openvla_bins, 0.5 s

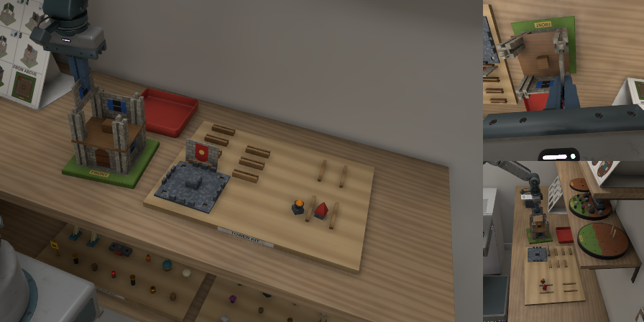R -334 -168 924, -7 72 69, -98 -20 10, 3. Camera 685, 9 -77 -63

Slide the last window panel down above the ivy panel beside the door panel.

127 139 141 114 125 130 0
